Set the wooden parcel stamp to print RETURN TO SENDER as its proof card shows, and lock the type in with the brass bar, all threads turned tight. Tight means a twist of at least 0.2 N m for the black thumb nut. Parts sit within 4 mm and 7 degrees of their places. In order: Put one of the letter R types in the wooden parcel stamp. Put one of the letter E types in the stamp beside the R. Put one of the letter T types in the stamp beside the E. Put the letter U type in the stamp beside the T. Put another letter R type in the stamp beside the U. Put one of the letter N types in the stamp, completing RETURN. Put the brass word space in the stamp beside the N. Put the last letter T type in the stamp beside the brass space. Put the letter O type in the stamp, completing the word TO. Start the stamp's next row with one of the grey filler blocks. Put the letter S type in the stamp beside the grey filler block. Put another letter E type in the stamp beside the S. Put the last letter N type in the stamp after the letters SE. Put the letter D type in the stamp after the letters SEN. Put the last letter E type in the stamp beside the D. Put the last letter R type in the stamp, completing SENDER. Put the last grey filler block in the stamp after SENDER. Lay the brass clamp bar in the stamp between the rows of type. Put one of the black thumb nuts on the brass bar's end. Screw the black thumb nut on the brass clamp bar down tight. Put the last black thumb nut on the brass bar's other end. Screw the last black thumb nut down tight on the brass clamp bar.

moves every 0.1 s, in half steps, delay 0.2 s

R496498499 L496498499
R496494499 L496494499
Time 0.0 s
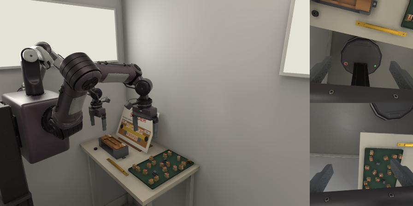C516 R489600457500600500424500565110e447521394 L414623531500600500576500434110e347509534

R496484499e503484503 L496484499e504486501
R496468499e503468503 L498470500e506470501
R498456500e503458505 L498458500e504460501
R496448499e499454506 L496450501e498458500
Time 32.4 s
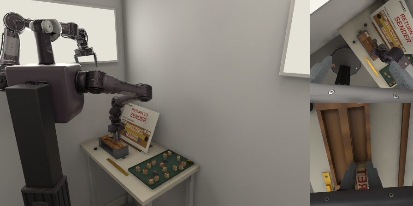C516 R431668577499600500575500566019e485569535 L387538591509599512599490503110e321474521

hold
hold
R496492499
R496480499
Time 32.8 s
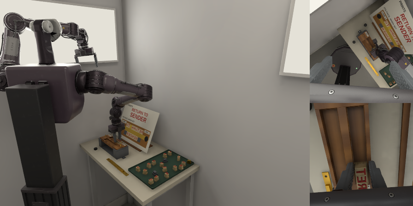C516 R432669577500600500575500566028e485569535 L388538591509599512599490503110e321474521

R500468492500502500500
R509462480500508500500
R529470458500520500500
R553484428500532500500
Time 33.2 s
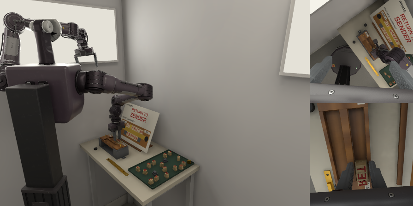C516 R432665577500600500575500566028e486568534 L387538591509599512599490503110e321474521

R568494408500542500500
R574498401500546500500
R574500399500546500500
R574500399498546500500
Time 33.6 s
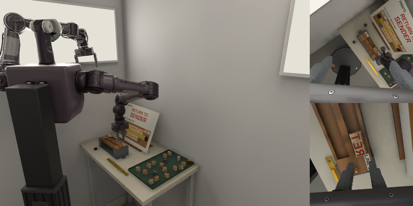C516 R443661563500600501588500547028e496562519 L388538591509599512599490503110e321474521

R572500400498546500500
R572504398500548500500
R574518399500548500500
R576538399500546500500e492452432
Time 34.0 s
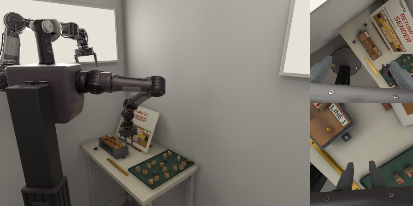C516 R460661540500600500599500512028e502550495 L388538591509599512599490503110e321474521

R574554401500544500500
R570560406500544500500
R556550423500536500500
R535530451500522498500
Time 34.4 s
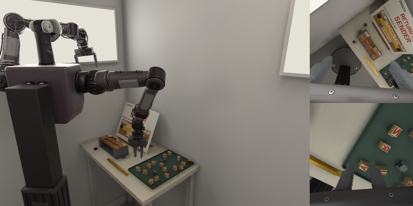C516 R476669518500600500597500476028e501539480 L387538590509599512599490503110e321474521

R516512475500510498500
hold
hold
hold
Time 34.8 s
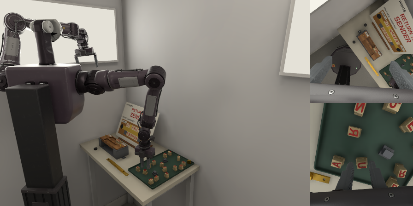C516 R486677506500600500591500458028e501538479 L388538591509599512599490503110e321474521

hold
R498510501
R496520501
R496522499
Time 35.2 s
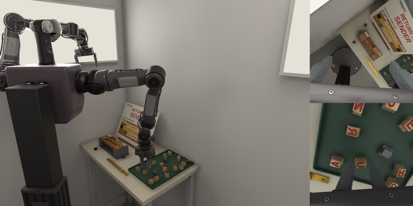C516 R486677506500600500591500458028e501538479 L388538591509599512599490503110e321474521

R498520500
R498516500
R499510498500500500486
hold
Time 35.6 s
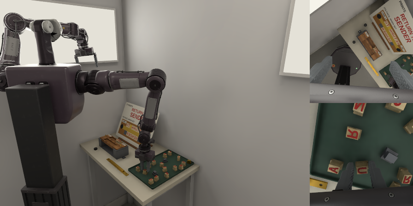C516 R485683507500600500591500458028e502543483 L388538591509599512599490503110e321474521

hold
hold
hold
R499498498500500500491
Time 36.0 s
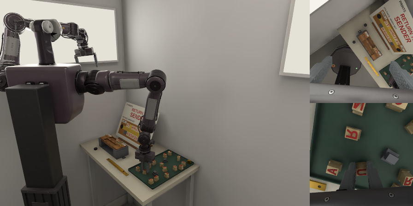C516 R485683507500600500591500458020e502543484 L388538591509599512599490503110e321474521

R499496498
R499486498
R496468501
R489438510500496500500
R478412523502488500500
R454406553500474500500e489470462
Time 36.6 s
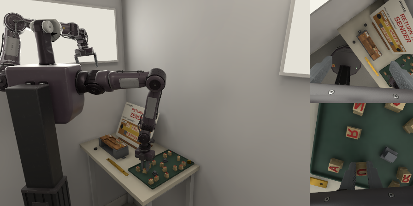C516 R485678507500600500591500459019e501538479 L388538591509599512599490503110e321474521

R432414582500462500500
R424444599498456500500
R419476604498454500500
R418492608500452500500
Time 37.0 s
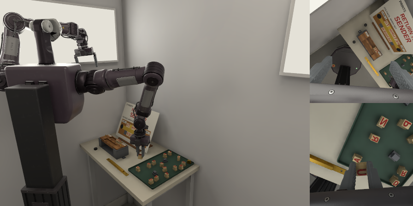C516 R474659521500600501598500480019e500537478 L387538590509599512599490503110e321474522

R417496605500452500500
R415498603500454500500
R415498603500454500500
R415498603500452498500
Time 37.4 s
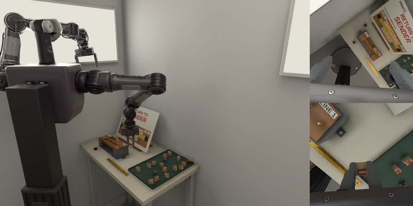C516 R456658545500600500599500516019e501554502 L388538591509599512599490503110e321474521

R416498601502454499500e450542621
R420498600502456500500
R426498591500458500500e437512604
R445500563500470500500e451500574
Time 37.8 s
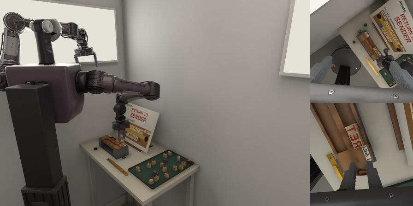C516 R440658565500600500589500546019e494563522 L387538591509599512599490503110e321474521

R471500536502482500500
R487500511
R496498499
hold
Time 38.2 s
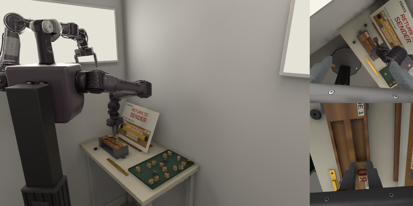C516 R428658581500600500575500566019e484565539 L387538591509599512599490503110e321474521

hold
R496514499
R496528499
R498530500
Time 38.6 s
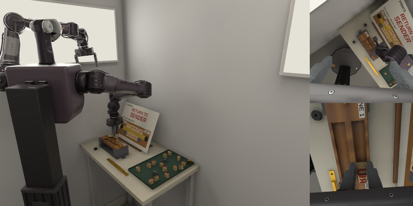C516 R428658581500600500575500566019e484565539 L388538590509599512599490503110e321474521

R499528498
R501524496
R501518494
R501512494
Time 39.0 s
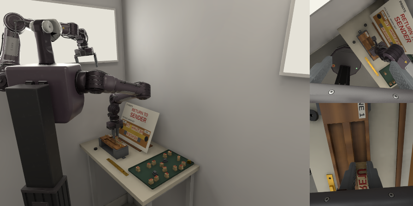C516 R428665581500600500575500566019e482568539 L387538591509599512599490503110e321474521

R503508495
R503504497
R500502498
R500502498
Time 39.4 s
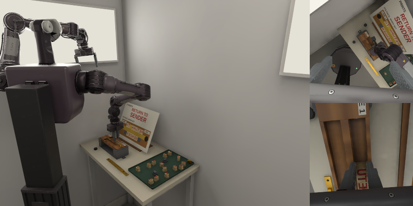C516 R429668580500600500575500566019e482569538 L387538591509599512599490503110e321474521

hold
hold
R500500498500500498510
R500500498500500498509
hold
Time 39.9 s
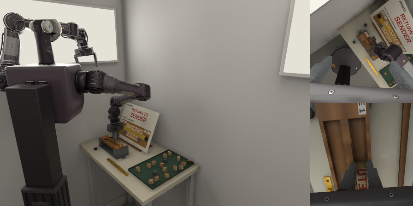C516 R429668580500600500575500566019e482569538 L387538591509599512599490503110e321474521

hold
hold
hold
R496490499
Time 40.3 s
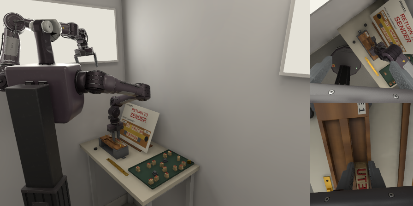C516 R429669580500600500575500566029e482569538 L388538591509599512599490503110e321474521

R496476499
R504466491500506500500
R520464476500516502500
R546472454500532502500
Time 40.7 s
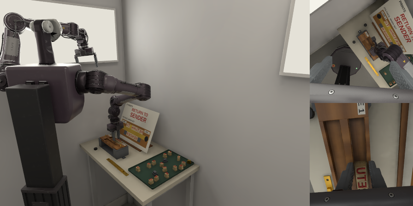C516 R429665580500600500575499566028e484568538 L387538591509599512599490503110e321474521

R576486426500552500500
R592496409500564500500
R597498406500568500500
R597500406500568500500
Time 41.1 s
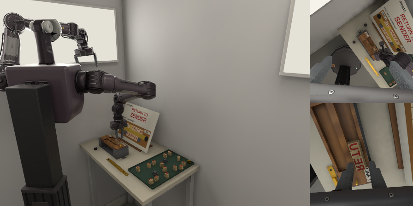C516 R439661570500600500589500545028e492564526 L387538591509599512599490503110e321474521

R597500406500568500500
R597512406498568500500
R597532406498568500500
R597550406500566498500
